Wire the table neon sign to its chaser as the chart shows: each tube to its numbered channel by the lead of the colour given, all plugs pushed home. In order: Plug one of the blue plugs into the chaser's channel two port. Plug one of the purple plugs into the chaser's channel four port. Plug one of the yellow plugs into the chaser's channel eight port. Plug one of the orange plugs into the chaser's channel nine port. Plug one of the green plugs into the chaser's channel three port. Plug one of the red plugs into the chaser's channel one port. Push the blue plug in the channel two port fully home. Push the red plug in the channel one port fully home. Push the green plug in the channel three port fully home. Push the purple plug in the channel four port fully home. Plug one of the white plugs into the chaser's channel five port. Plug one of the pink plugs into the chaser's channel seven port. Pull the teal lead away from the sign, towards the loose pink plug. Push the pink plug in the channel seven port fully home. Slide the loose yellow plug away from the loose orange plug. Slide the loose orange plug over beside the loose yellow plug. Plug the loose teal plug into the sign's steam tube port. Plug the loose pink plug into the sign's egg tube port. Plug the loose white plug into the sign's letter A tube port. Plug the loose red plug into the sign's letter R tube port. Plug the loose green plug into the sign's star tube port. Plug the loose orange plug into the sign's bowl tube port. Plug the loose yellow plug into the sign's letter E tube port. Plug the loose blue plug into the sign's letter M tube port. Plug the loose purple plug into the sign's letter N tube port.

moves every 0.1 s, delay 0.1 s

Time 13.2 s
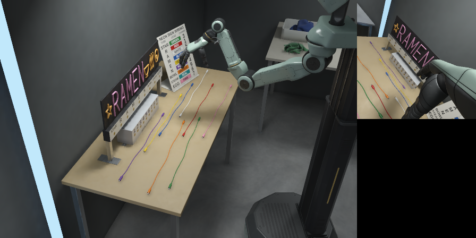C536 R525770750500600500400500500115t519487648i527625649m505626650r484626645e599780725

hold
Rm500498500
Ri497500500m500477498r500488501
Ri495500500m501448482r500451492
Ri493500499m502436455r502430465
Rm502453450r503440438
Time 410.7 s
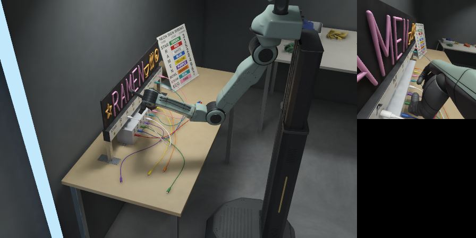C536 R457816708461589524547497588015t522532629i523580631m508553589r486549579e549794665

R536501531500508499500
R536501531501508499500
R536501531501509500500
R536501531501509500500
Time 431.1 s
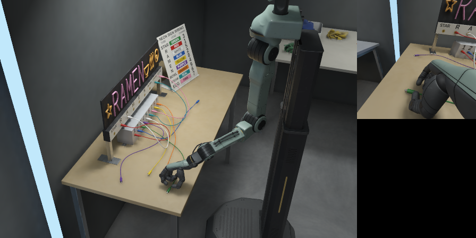C536 R491861601473587459413496549009t522537629i524577631m508552589r486548580e601807668

R499508498
R500506500
R500504500
hold
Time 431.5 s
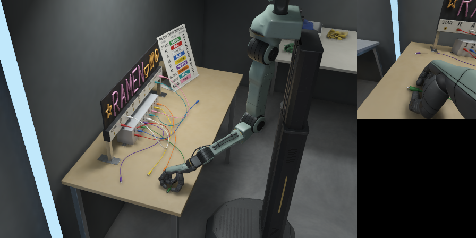C536 R491865599473587459413496549009t522537629i524577631m508552589r486548580e600807667

hold
Ri500498500
Rt500503501i501495500
Ri501495500
Rt500503500i501495500
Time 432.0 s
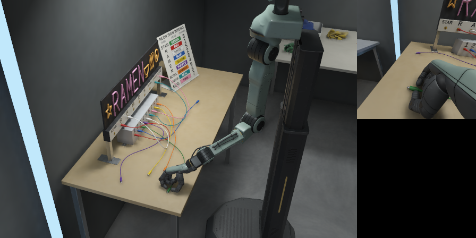C536 R491865599474587458413497549006t523538629i524574631m508552589r486548580e600807667

Rt499502500i500495500
Ri500495500
Rt499502500i500495499
Rt499503500i500494499
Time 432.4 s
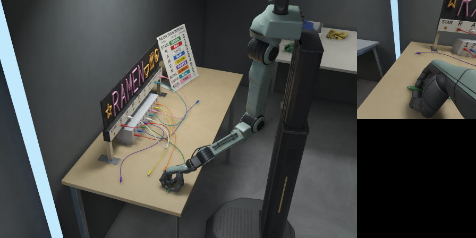C536 R491865599473587458413497549001t523541628i524568631m508552589r486548580e600807666

Rt499501499i500498498
Rt500504498i501496497m500500497r500500497
Rt500506497i501494496m500500496r500500496
hold
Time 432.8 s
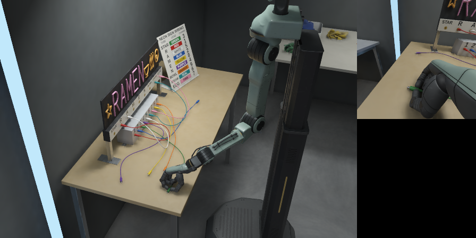C536 R491865599473587458413497549000t523541628i525566630m508553587r486548578e600807666

Rt500507497i501494497m500500496r500500496
Rm500500496
Rr500500497
Rm500500496r500501497
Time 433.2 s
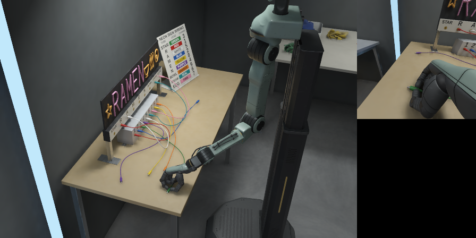C536 R491865599474587459413497549000t523542628i525566630m508553582r486548573e600807666

R500498500
R500495501501501500500m500500496r500501497
R498489501500502500500t500505498i501496498m500500497r500501497
R496484502500503500500t500503499i500497499m500501498
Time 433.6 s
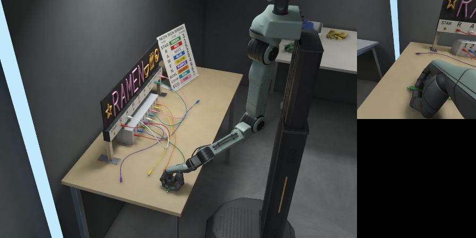C536 R491864600473587460413496550000t523542628i525566630m508553578r486549570e600807667

R493480507500507500500r500502499
R490477511500511500500m500501501r500501501
R485477515501515499500
R481478519501517499500t501504498i501496498
